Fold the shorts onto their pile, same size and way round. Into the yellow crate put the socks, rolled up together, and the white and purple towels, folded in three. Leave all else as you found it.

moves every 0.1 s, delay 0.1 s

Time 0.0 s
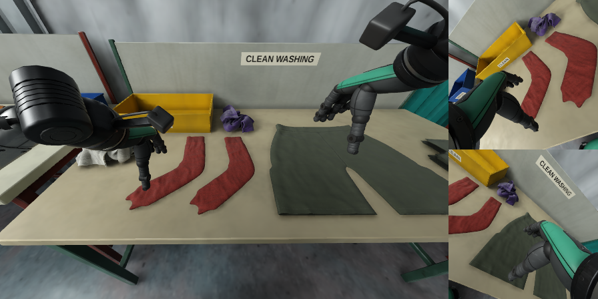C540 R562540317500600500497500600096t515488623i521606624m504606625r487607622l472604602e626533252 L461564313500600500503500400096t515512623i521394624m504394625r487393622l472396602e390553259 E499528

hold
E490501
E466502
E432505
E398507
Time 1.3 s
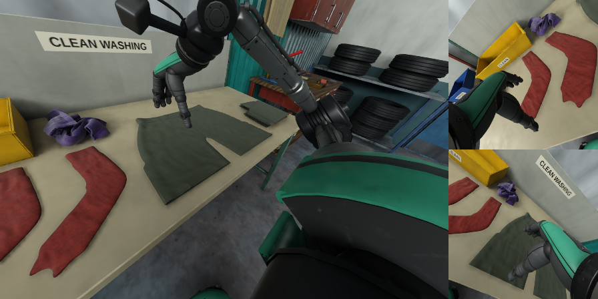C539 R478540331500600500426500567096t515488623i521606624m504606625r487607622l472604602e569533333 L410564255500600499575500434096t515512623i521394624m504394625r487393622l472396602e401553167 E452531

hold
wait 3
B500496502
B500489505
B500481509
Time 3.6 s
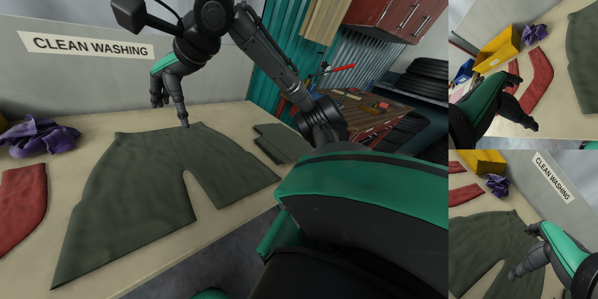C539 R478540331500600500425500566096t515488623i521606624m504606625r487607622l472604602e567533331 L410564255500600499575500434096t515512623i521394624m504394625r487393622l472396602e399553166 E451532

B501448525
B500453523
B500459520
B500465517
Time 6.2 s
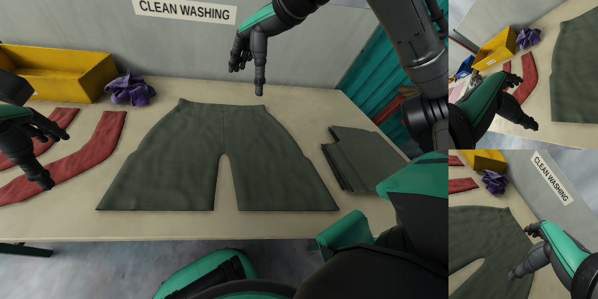C550 R518536337500600500455500589096t515490624i521603625m504604625r488604622l472603603e603529304 L428560291500600499541500409096t515510624i521397625m504396625r488396622l472397603e386548212 E474540

R482502521501494499500t500513500i500488500m500488500r500488500l501492504 L506500497500513500500t500487500i500512500m500512500r500512500l501508504
R480503523501493499500t500512500i500489500m500488500r500488500l501493503 L506501497500514500500t500488500i500511500m500512500r500512500l501507503
R480504523502492499500t500513500i500490500m500488500r500488500l501490502 L505502497500515500500t500487500i500511500m500512500r500512500l501510502
R480505523502492499500t500513500i500489500m500488500r500488500l500488501 L505502497500515500500t500488500i500512500m500512500r500512500l500512501
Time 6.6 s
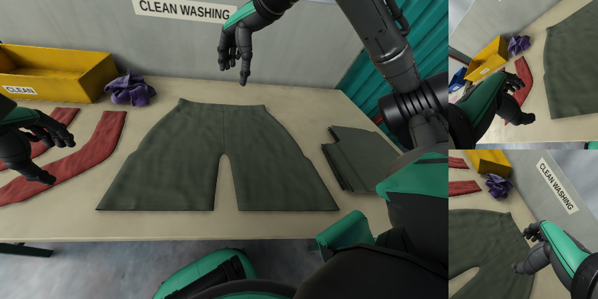C550 R511537345502600501448500585066t515507624i521586626m504588625r488588622l473592608e596531309 L431560290499600500525500403065t515493624i521414625m504412625r488412622l473408608e385548209 E474540

R481506522502493500500t500504500i500499500m500499500r500495500l500492500 L505502497500515499500t500496500i500501500m500501500r500505500l499508500
R481507521502493500500t501515498i500492499m500497499r500495500l499493500 L506502497500515499500t501485498i500507499m500503499r500505500l499507500
R481508520502492499500t500501500i500496500m500496500r500497500l500499500 L505503497500515500500t500499500i500503500m500504500r500503500l500501500
R482509520502492499500t500501500m500495500l500497500 L505503497500515500500t500499500m500505500l500503500
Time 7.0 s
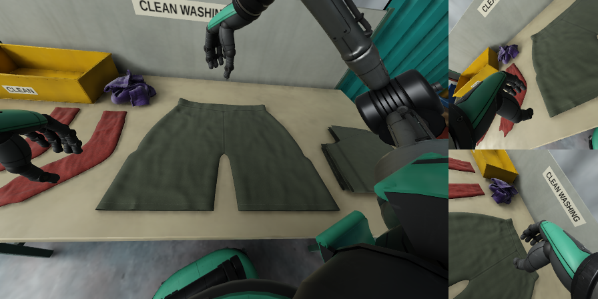C550 R503539354503600504439499579046t515518624i521578626m504580625r488578622l473580609e588533314 L433561289500600500503500400046t515482624i521422625m504420625r488422622l472420609e385548204 E474540

R482509520502493499500t500499500i500499500m500500501 L504503497500515500500t499501500m500500501
R483510519502493499500t500499500m500498500e488501505 L504503498500515500500t500501500m500502500
R483510518501493500500 L505504498500515500500
R484511517501492500500i500501500 L505505498500515499500m500502500
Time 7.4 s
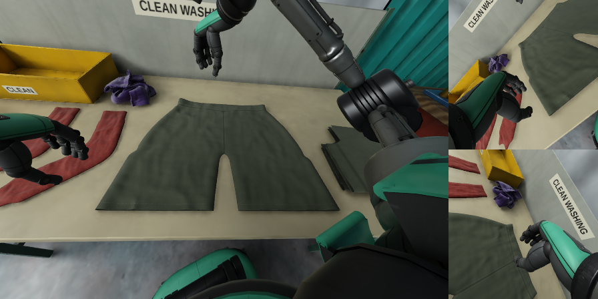C550 R496543363504600506431499572039t515521624i521574625m504577626r488575622l473577609e582534317 L435562288499600500482500402040t515479624i521426626m504424626r488425622l472423609e385548201 E474540

R485513517502492499500 L504505498500515499500
R485513517502493499500 L504505498500515500500
R485513516502493499500 L504505498500515500500
R485514515502493500500 L504506498500515500500
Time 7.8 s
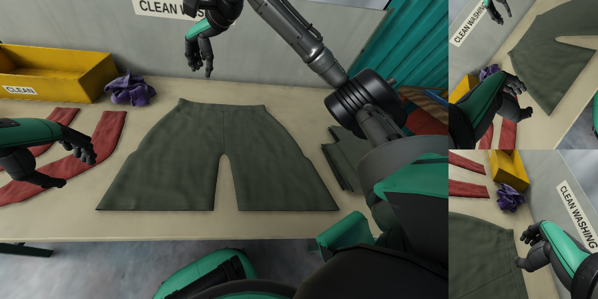C550 R490548370505600508423499564039t515520624i521574625m504574625r488575622l473577609e575535318 L436564287500600500461500408040t515480624i521426626m504425625r488425622l472423609e385549200 E474540

R486515514501492500500 L503506498500515500500
R487515514501492499500 L503506498500515500500
R487515514502493499500 L503507498500515500500
R487516513502493499500 L503507499500515499500
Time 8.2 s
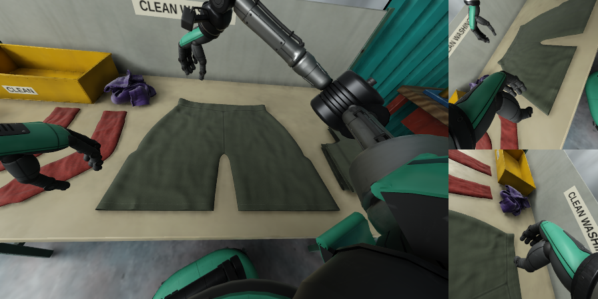C550 R484554376505599510417499555039t515520624i521574625m504574625r488575622l473577609e569537320 L438567286499600500442500418040t515480624i521426626m504425626r488425622l472423609e385551200 E474540

R488516512502493499500 L503507499500515499500
R488516511501492499500 L503507499500515500500
R489516511501493500500 L503508499500515500500
R489517511502493500500 L503508499500515500500
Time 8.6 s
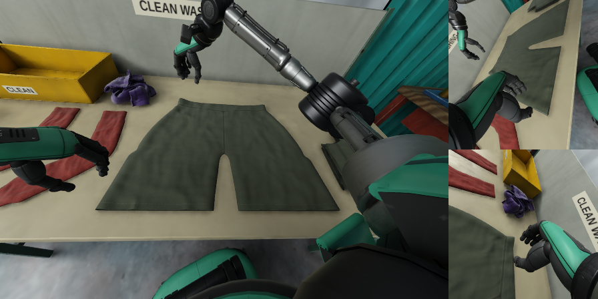C550 R479561381506599512411499546039t515520624i521574625m504574625r488575622l473577609e563539321 L439570286500600500426500432040t515480624i521426626m504425626r488425622l472423609e386553202 E474540

R489517510502493499500 L502509499500515500500
R489518509502492499500 L502509499500515500500
R490518509501492499500 L502509499500515500500
R491518509501493499500 L502509500500515500500
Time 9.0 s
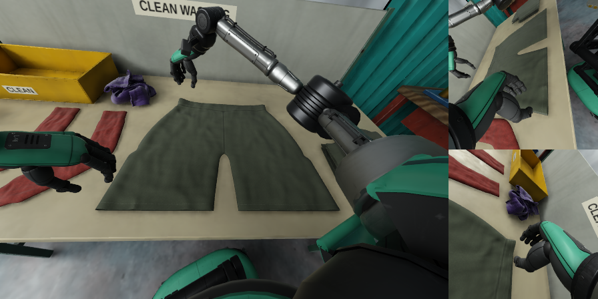C550 R474568386505599515407499537039t515520624i521574625m504574625r488575622l473577609e557541321 L440574286500600500414500450040t515480624i521426626m504425626r488425622l472423609e387556205 E474540

R491517508502493499500 L501510500500515500500
R491518507502492500500 L501511500500515500500
R492521506501492500500 L501514500500515500500
R493523505501492500500 L502518500500515500500
